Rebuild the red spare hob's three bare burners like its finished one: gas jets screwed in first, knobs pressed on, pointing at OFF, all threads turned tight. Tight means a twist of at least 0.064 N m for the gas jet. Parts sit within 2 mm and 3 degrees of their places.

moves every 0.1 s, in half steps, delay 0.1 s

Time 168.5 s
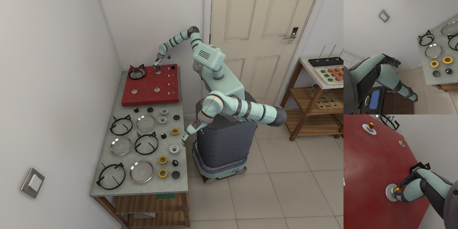C547 R447761621501600500414500448005t512527604i513552606m506538553e529683624 L509685376500600500587500550081t513510603i518411604m503410605e598671388

R502496500500496500500t500499500
R502496500500476500500i500501500
R502498499500452500500m500499502
R500498498500426500500m500500505
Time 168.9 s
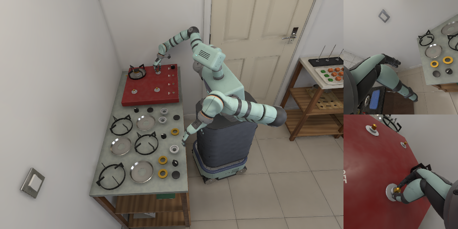C547 R447761621501600500419501441008t513525604i513554605m506538553e528684624 L509685376500600500587500550081t513510603i518411604m503410605e598671388

R500498500500406500500t500499500m500499504
R500498500500398500500m500498504
R502498499500398500500m499500505
R504498499500398500500
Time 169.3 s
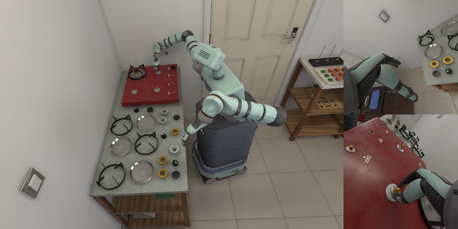C547 R447761621500600500472500404008t513524604i513554605m506536557e515691624 L509685376500600500587500550081t513510603i518411604m503410605e598671388

R504496499502396500500
R502496499502396500500m500500502
R500498498502398499500e440522470
R500498498502398499500
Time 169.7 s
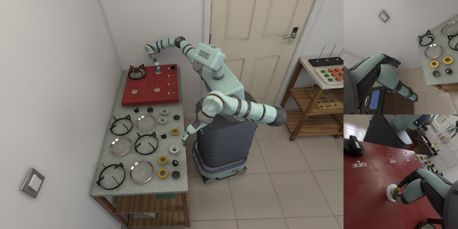C547 R447761621499600500549500413009t513524604i513554605m505537561e501700621 L509685376500600500587500550081t513510603i518411604m503410605e598671388

R502496499502396499500
R504496499502396500500
R504496499502396500500
R504498501502396499500
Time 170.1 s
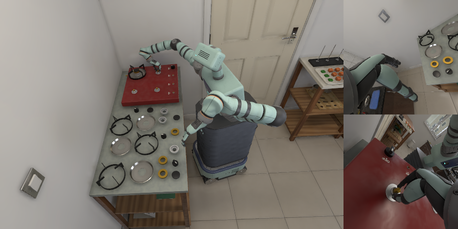C547 R447761620499600499596501473009t513524604i513554605m505536562e494700616 L509685376500600500587500550081t513510603i518411604m503410605e598671388

R502498500502400500500t500502500i500497500
R502496500500418500500t500504500i500495500
R502496499500440500500i500495500
R502498499500468500500t500504500i501494500
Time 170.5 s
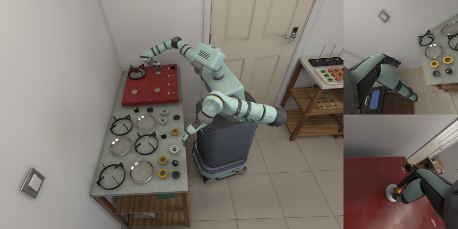C547 R447761620500600500590500544006t513526604i513552606m505536562e496696617 L509685376500600500587500550081t513510603i518411604m503410605e598671388

Rt500501500i500496499
R502498500500504500500t500505498i501492497m500500499
R502498500500512500500t501510496i502488495m500500497
R500498500500530500500t501511496
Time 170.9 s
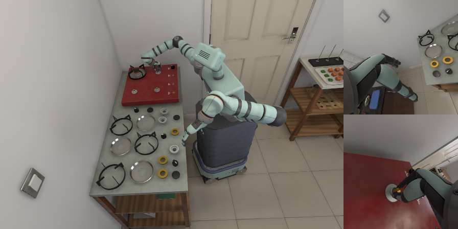C547 R447761620500600500583500556003t513527604i513549606m505536562e497696617 L509685376500600500587500550081t513510603i518411604m503410605e598671388

R500496500500550500500t501512497i502488496m500500497
R500496498500574500500t502511497m500500497
R502498499500594500500
R502498500500600500500m500500497e489516495
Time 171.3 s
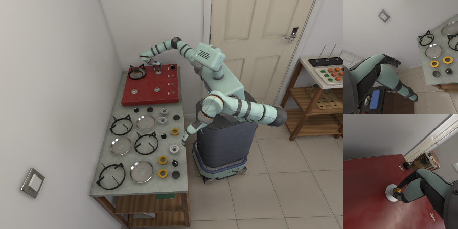C547 R447761620500600500598500521002t512528604i513549606m505537558e494698616 L509685376500600500587500550081t513510603i518411604m503410605e598671388

R502496500500602500500
R502498500500602502500
R501498502500602502500m500500498
R501498502500602500500
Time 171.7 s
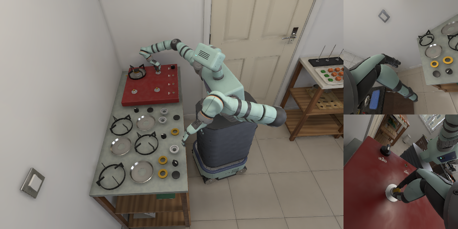C547 R447761620500600500584500445002t512528604i513549606m505537556e495701617 L509685376500600500587500550081t513510603i518411604m503410605e598671388

R501498502500602500500
R502498500501602502500m500501498
R502498500501602502500
R503498503500602502500
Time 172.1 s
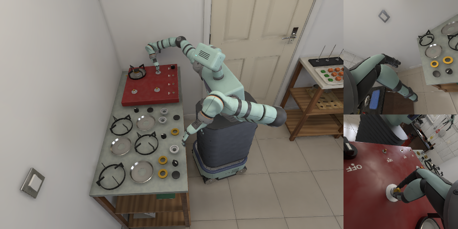C547 R447761620500600501521501402002t512528604i513549606m505537554e506698622 L509685376500600500587500550081t513510603i518411604m503410605e598671388

R503498503500604502500
R503498503500604502500e573458504
R504498501500600502500
R504498501500582502500
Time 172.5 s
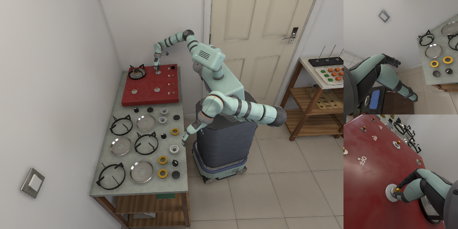C547 R447761620501600500445501417003t512528604i513549606m505538553e521687624 L509686376500600500587500550081t513510603i518411604m503410605e598671388

R504498501500560500500t502508498i502491497
R504498501502536500500t501503499i501497499
R504498499501516502500t500499500i500501500
Rt500499500i499501500
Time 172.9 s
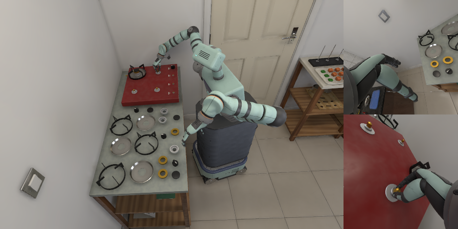C547 R447761621501600500412501452003t513528604i514550606m505538553e528682623 L509685376500600500587500550081t513510603i518411604m503410605e598671388

Rt500498500i499501500
Rt500497500i499502500
hold
Rt500499500i500502499
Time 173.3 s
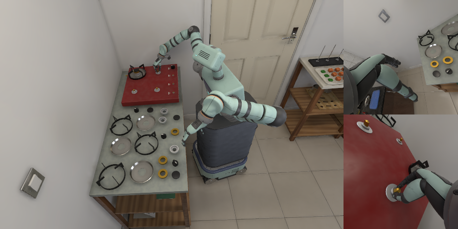C547 R447761620500600500411500454007t512526604i513552606m505538553e529681623 L509685376500600500587500550081t513510603i518411604m503410605e598671388

R502496500i500502499
R502490500t500494500i500509499m500499504
R502482500i500507500m500499503
R502478499m500499506
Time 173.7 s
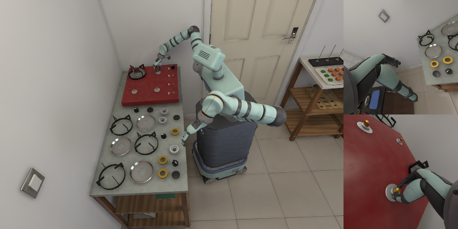C547 R447761621500600500411500454011t512523604i513556605m505537554e529681623 L509685376500600500587500550081t513510603i518411604m503410605e598671388

R502480500m500500506
R502488500m500500505
Rm500500503
hold
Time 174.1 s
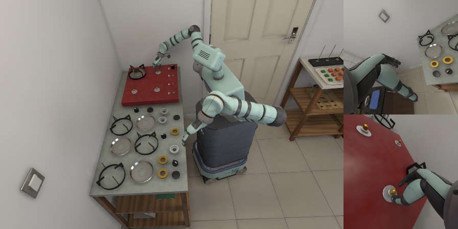C547 R447757621500600500411500454017t512519604i513560605m505536561e530680622 L509685376500600500587500550081t513510603i518411604m503410605e598671388

Rm500500501
R502496499
Rt501496501i500505501m500500505
Rt500487502i500515502m499505520
Rt500478501i503520501m498524537
Rt500476498i505522497m499543536
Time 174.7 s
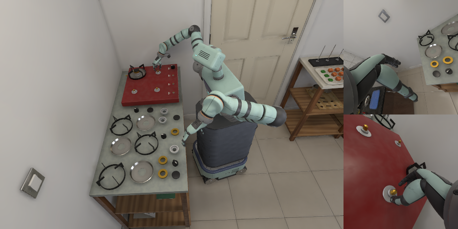C547 R447757620500600500411500454025t512514605i513567607m505536570e530680622 L509685376500600500587500550081t513510603i518411604m503410605e598671388

Ri506514497m500543522
Ri505507498m502532506
Rm502516500
hold
